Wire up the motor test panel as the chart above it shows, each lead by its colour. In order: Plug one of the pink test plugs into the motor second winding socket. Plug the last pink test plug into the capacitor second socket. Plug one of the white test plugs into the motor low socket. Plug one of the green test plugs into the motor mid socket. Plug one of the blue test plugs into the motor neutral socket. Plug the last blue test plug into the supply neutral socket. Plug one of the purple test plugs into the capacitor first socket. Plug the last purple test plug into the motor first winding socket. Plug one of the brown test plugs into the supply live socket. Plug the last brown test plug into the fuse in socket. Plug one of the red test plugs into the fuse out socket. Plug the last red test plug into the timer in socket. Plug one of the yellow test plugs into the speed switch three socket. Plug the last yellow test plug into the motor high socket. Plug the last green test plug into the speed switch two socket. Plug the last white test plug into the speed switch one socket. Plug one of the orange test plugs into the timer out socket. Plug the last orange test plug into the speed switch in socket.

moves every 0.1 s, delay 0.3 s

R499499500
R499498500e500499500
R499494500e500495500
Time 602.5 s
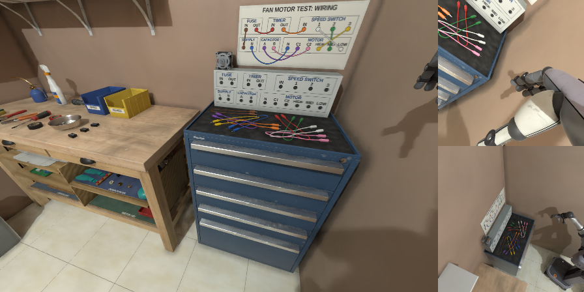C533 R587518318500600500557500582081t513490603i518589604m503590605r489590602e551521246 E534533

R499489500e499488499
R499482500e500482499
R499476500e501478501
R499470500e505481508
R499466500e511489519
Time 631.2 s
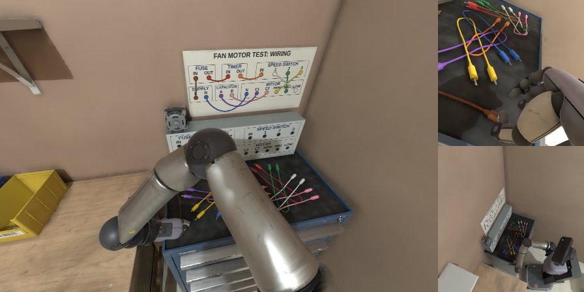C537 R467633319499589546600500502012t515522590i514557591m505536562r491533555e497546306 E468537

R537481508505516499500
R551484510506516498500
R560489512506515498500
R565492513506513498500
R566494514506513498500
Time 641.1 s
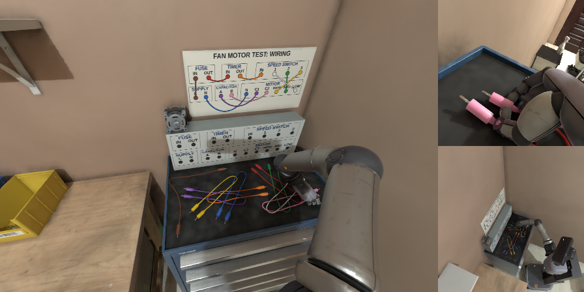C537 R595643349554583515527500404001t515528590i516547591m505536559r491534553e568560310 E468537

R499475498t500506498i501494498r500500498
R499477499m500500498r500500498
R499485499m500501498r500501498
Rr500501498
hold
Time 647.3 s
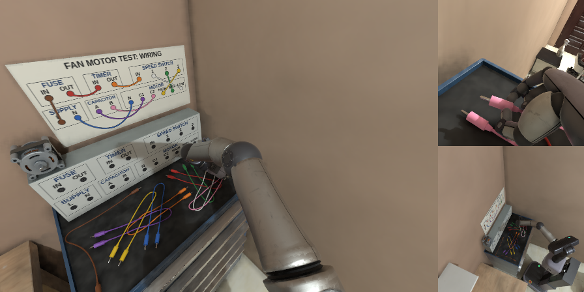C538 R510634376537582543577500436003t513527590i515547592m505538552r492537547e514564320 E468537

Rt502507497 E589501
E610501
E612501
E595501
E562501
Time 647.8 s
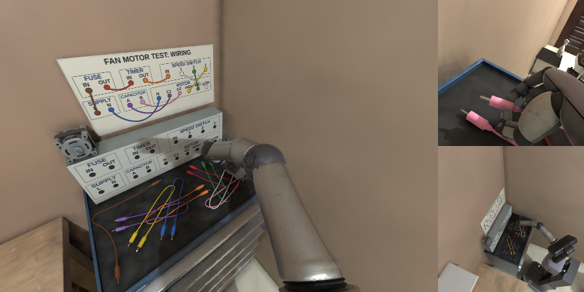C538 R545634369546582533559500419003t513527590i515547592m505538552r492537547e535564314 E482538

hold
hold
R499499499
hold
hold
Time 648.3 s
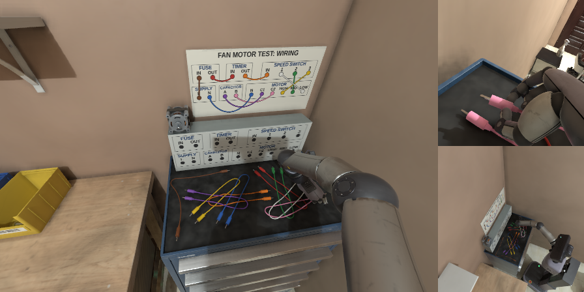C538 R596634341555582513523500403003t513527590i515547592m505538552r492537547e565564294 E505538

hold
R498488498500493503500
R497478497500485505500
R496468496501479507500
R494466495500477508500t502509496i502492495
R493465495500477508500t501510495i502491494
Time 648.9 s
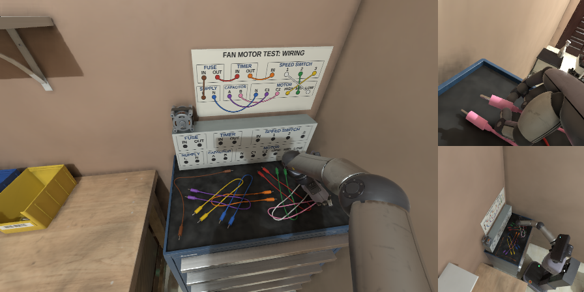C538 R597632340553583514526500403003t513527590i515547592m505538552r492537547e566563292 E506538

R492467496499478508500t501511495i502489494
R494476497499485506500t502513493i502489493
R496486498499492503500t502514493i502488493
Rt502512494i501490494
Rt501508497i501493497
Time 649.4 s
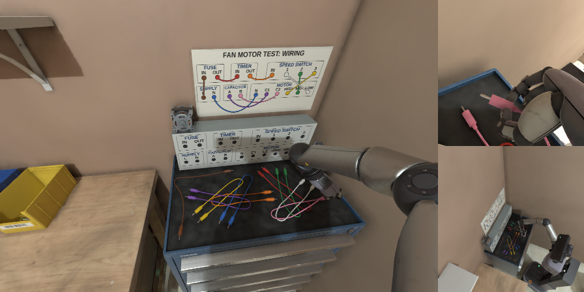C538 R594618339535589530556505418002t513528590i516547591m505538552r492537547e574544281 E506538

Rt501506497i500495497
hold
Rt502507497
Ri501494497
R499499498
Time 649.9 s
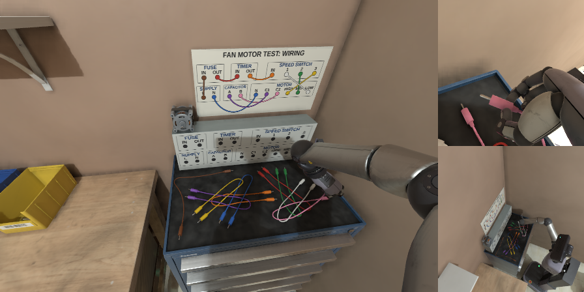C538 R594617339534589530558505419003t513527590i515547591m505538552r492537547e574544280 E506538

hold
hold
hold
hold
R491489499502493503500
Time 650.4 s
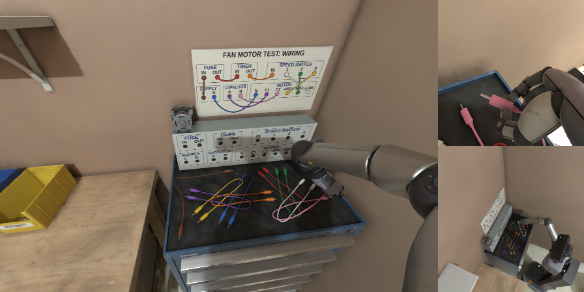C538 R594617339534589530558505419003t513527590i515547591m505538552r492537547e574544280 E506538

R483479498504486505500
R477470497506480508500
R475467496505478509500t502508496i502493496
R474466497505477510500t502510495i502492495
R473466498504477510500t502511495i502490495
R473465498503477509500t502512494i501489494
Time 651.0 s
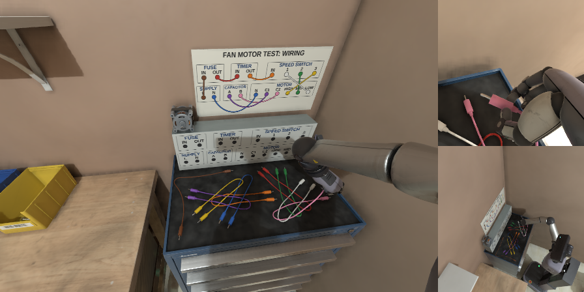C538 R589611338523589538569513429002t513528590i515547591m505538552r492537547e577539274 E506538

R473464497503477509500t502513493i500488493
R473463497503477510500t502514493
R472462496502477510500t502512494i501490494
R471459496502477510500t502511495i500491495
R469456495502477509500t502506497i499495498
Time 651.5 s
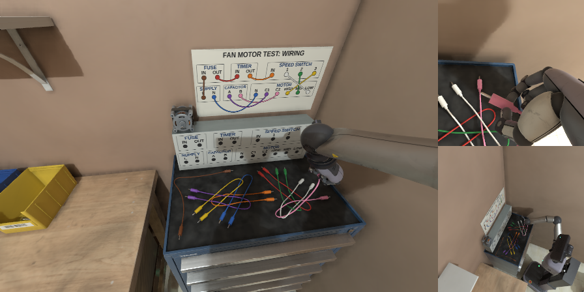C538 R576595338494588547587528460002t513528590i517547591m505538552r492537547e584532259 E506538

R467451493503478509500
R465446490503478508500e507499484
R466441489504479508500i501494497e509505490
R468437489505479507500e508507495
R473436492505478507500t501507497i501493496
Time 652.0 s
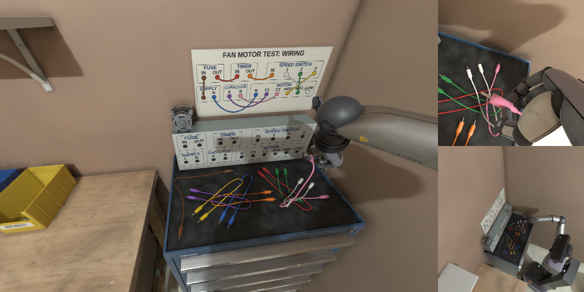C538 R562576336467584544591541490002t514528590i515547592m505538552r492537547e587531251 E506538

R477434494505477507500t502509496i502492495
R480436497505476507500t502510495i502491494
R482438498505477507500t501506497i501494497
R484443499507477508500
R484447498508478508500
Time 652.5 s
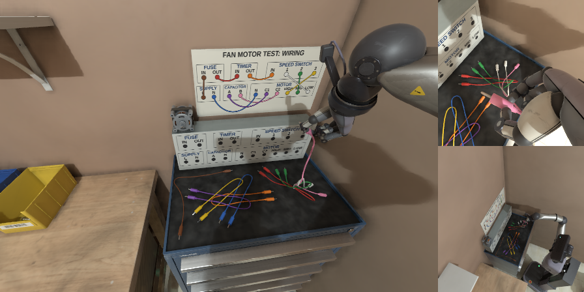C538 R551549333446577535584549522002t514528590i516547592m505538552r492537547e588531250 E506538

R484452497510479509500t501507497
R484455496510479510500t501508497i501493496
R484458496510480512500t502510496i502491495
R483460496509480513500t502511495i502490494
R483462496509481514500t502512494i502489493
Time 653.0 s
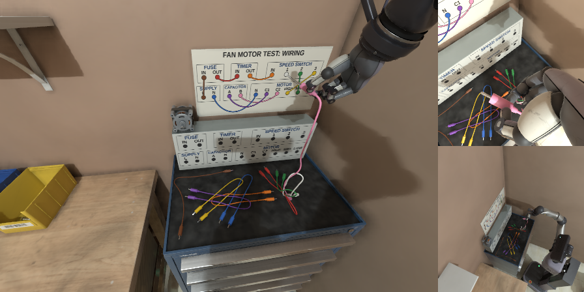C538 R544527331428566523566554552002t514528590i515547592m506538552r492537547e585529252 E506538

R483463496508481514500t502513493i501488492
R483464495507482515500i501488492
R483467495506483514500t503514493
R487477497504488511500
hold
